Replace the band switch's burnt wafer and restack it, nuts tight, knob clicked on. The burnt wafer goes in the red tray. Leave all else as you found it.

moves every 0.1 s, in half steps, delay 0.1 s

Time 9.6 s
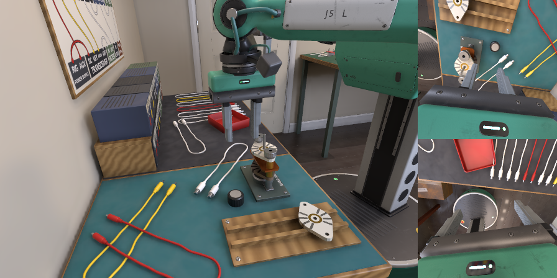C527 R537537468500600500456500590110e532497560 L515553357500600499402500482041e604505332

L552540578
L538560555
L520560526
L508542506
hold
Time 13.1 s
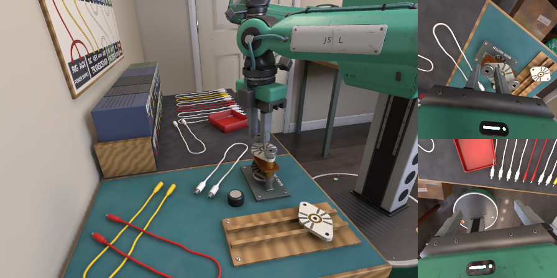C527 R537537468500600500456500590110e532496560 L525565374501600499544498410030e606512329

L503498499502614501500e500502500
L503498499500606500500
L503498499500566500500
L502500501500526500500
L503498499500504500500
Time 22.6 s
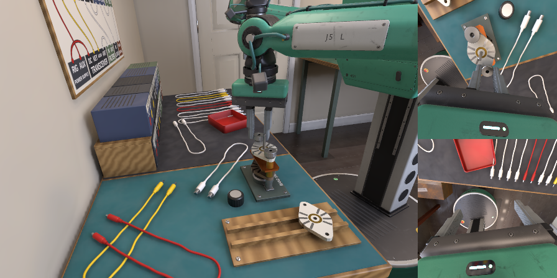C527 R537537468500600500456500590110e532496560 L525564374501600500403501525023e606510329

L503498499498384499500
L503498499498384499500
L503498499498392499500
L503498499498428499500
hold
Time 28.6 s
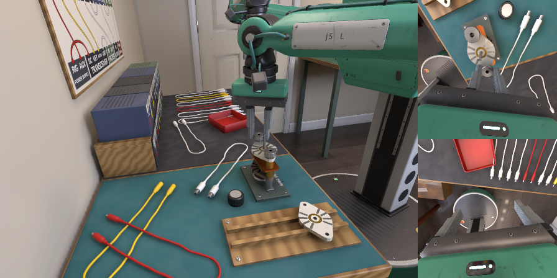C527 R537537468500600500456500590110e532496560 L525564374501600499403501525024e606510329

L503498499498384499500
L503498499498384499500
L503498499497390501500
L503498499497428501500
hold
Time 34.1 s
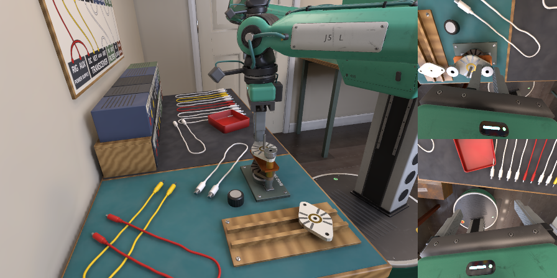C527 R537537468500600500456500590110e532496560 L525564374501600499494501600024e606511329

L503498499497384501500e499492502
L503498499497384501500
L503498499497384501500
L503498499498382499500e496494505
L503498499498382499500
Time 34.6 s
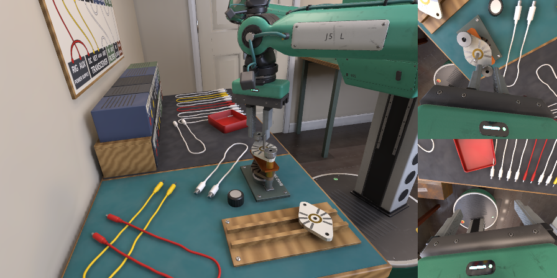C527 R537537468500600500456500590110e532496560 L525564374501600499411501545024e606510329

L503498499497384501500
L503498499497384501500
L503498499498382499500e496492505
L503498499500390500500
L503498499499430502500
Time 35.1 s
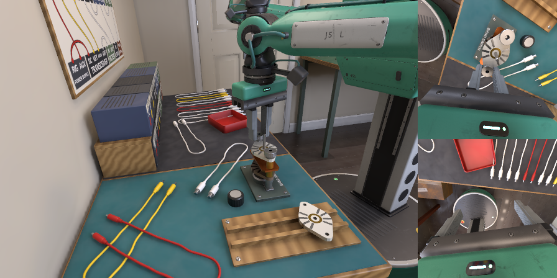C527 R537537468500600500456500590110e532496560 L525564374501600499416501446024e606509329

hold
hold
hold
L503498499500546500510
L503498499500592500500
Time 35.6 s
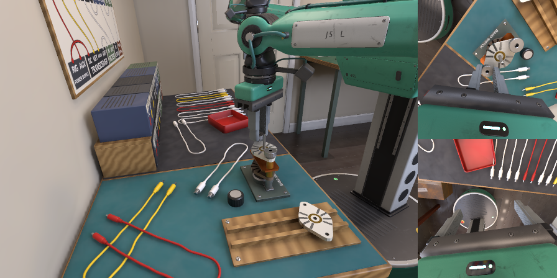C527 R537537468500600500456500590110e532496560 L525564374501600500427500431024e606508329

L502498501500612500500e497506503
L502500501500614500500
L502500501500616500500e497504503
L503500499501614498500
L503498499501614498500e497504503
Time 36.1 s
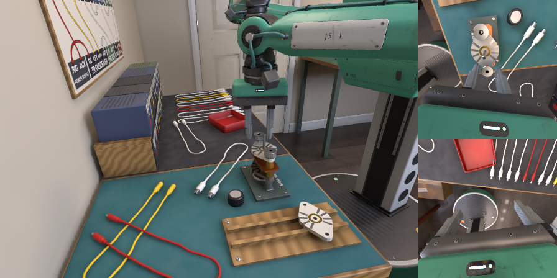C527 R537537468500600500456500590110e532496560 L525564374501600499403501524034e606510329

L502498501503616499500
L502498501502614501500e500504500
L503498499502614501500
L503496499500614500500
L503498499501616498500e499502502
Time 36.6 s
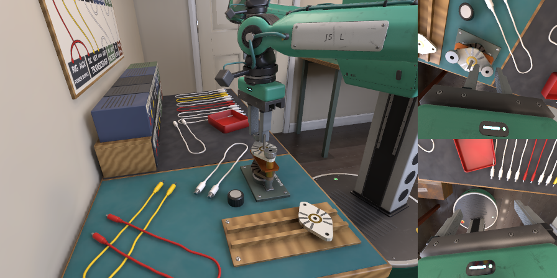C527 R537537468500600500456500590110e532496560 L525564374501600499470501595034e606511329

L502500501501616498500
L502498501500614500500
L502498501500616500500e499500502
L503498499503616499500
L503498499503614499500
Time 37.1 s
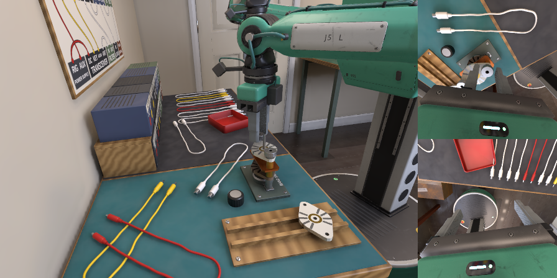C527 R537537468500600500456500590110e532496560 L525564374501600499566500575034e606511329

L503498499500616500500e500504500
L503498499500614500500
L502498501500598500481
L502500501500526500500
L502498501500444500500e499498502
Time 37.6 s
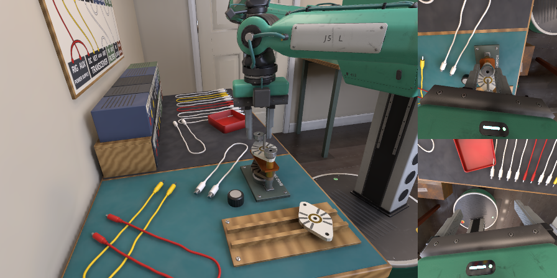C527 R537537468500600500456500590110e532496560 L525564374501600499600499492024e606512329

L503496499499400502500
L503496499499392502500
L503496499499392502500e497494503
L503496499499392502500
L502496501497390501500
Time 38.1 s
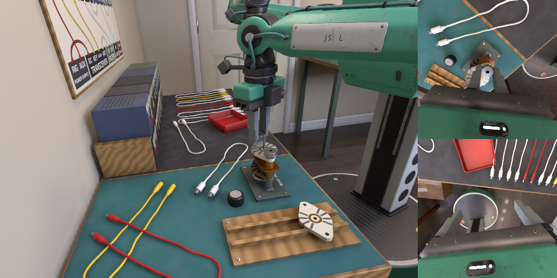C527 R537537468500600500456500590110e532496560 L525564374501600499571500571024e606511329

L502496501497390501500
L502494501497390501500e499496502
L503494499499390502500
L503494499497392501500e499492502
L503494499497392501500
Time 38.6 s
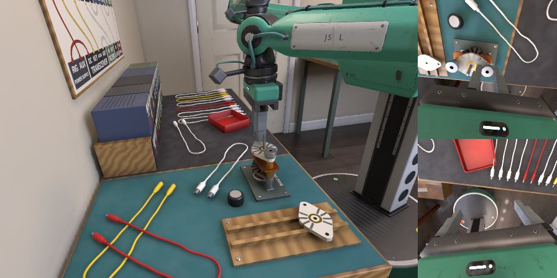C527 R537537468500600500456500590110e532496560 L525564374501600500480501598023e606511329

L502494501497392501500
L502494501497392501500e496494505
L502494501497390501500
L502494501497390501500
L503498499500392500500e497498503
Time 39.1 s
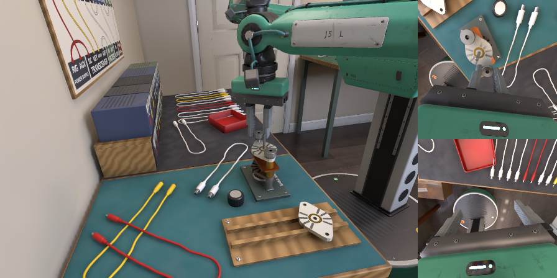C527 R537537468500600500456500590110e532496560 L525563374501600499408501539024e606509330

L503500499500398500500
L503498499499436502500
L504498500499474502500
hold
hold
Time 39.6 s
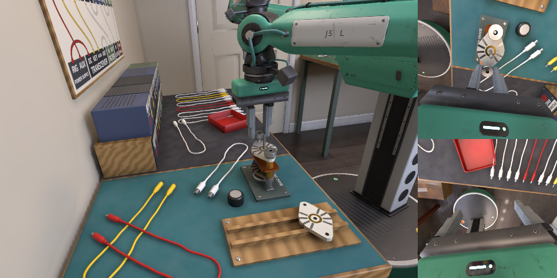C527 R537537468500600500456500590110e532496560 L525563374501600499402500481024e606509329

L506478502
L513460510
L541456532500502500500e509476495
L568474555e515480489
L578510561
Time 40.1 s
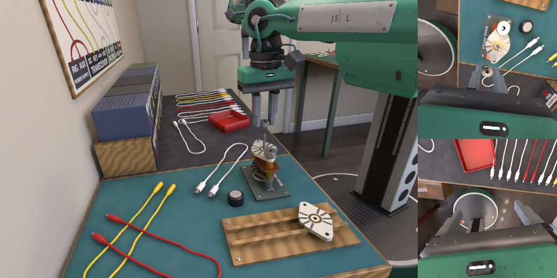C527 R537537468500600500456500590110e532496560 L530557378500600499402500482024e607506329

L571548554
L544584534
L521606513
L506608500
L503598499500502500500e497544501
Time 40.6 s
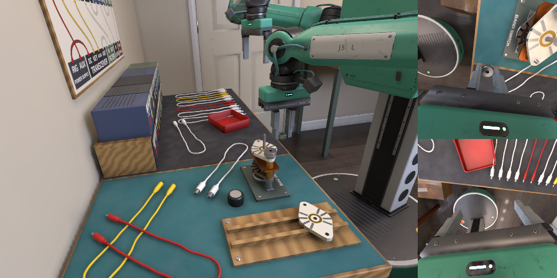C527 R537537468500600500456500590110e532496560 L542575388501600499402501482024e610512326

L503568499e496532505
L503538499e499522502
L503512499e500506500
L503506499e497504503
hold
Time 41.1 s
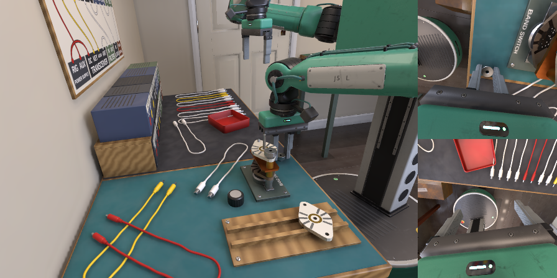C527 R537537468500600500456500590110e532496560 L542587387501600499402501483024e609520326

hold
hold
hold
L503498499
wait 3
L502498501500500500512
hold
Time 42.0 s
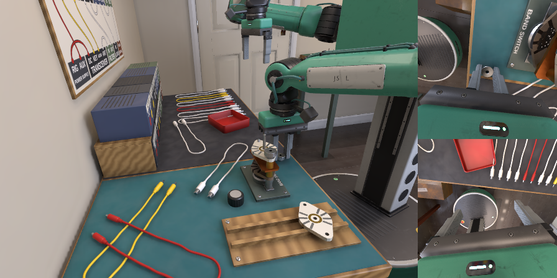C527 R537537468500600500456500590110e532496560 L542587387501600499402501483024e609520326

hold
hold
L503492499
L502474501
L502450501
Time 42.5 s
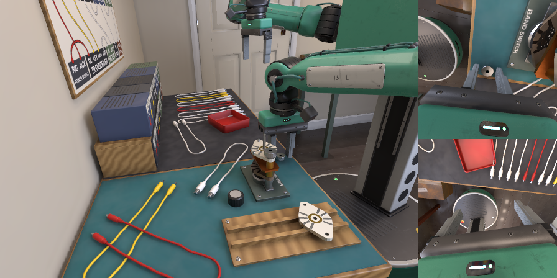C527 R537537468500600500456500590110e532496560 L542587387501600499402501483036e609519326

L502420501
L500400500
L499390497e502444501
L497392488e504442502
L488400467
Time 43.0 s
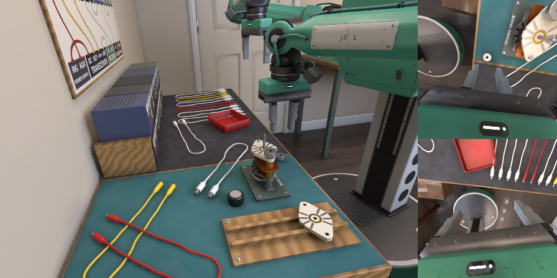C527 R537537468500600500456500590110e532496560 L541564387501600499401501483036e610510326

L478418445
L467446423
L463476408
L461496401
L465520409499500502500
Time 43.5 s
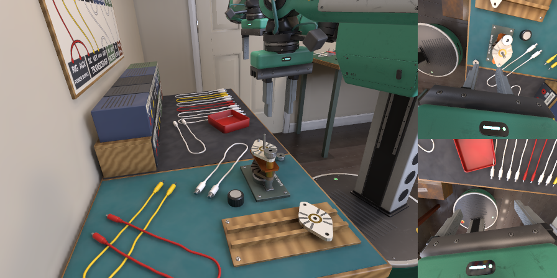C527 R537537468500600500456500590110e532496560 L534549370501600499402501483036e613502324

L472552427e502526494
L481572453e499532497
L492566477e498528499
L500548494
L503522499
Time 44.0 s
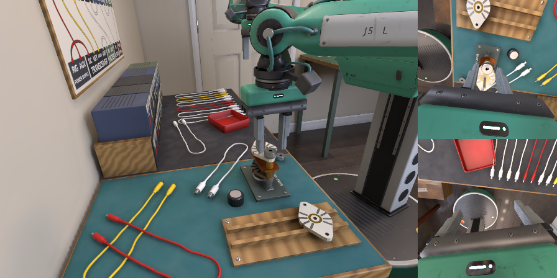C527 R537537468500600500456500590110e532496560 L528563356501600499402501483036e614508323

hold
L502498501
hold
hold
L502498501500500500495
L501496503500506500500
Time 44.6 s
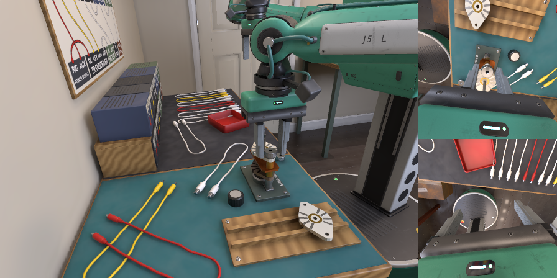C527 R537537468500600500456500590110e532496560 L528565356501600499402500483036e614509322

L501496503500542500500
L502498501502584501500
L504500502503606499500e500504500
L504500500501608498500
L502498501500608500500
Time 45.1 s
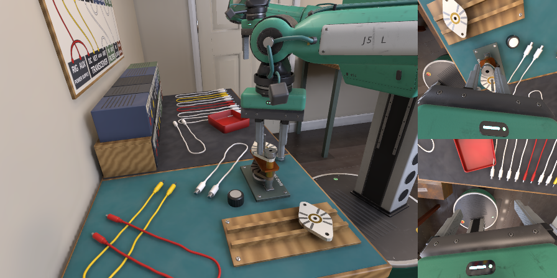C527 R537537468500600500456500590110e532496560 L528564356501600499409501540031e614510322

L502500501500610500500
L503496499500610500500e494500504
L503498499501610498500
L502496501501610498500
L502498501500610500500e497504501
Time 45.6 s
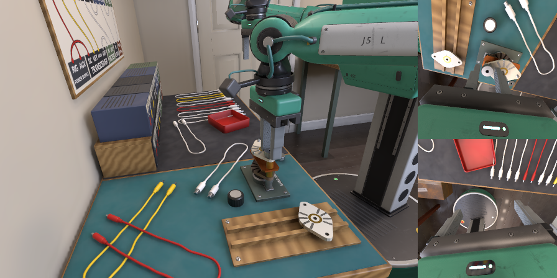C527 R537537468500600500456500590110e532496560 L528565356501600499482501598031e614511322

L502498501502610501500
L503498499500610500500
L503502499500608500500e497502503
L500498500500608500500
L502496501501610498500
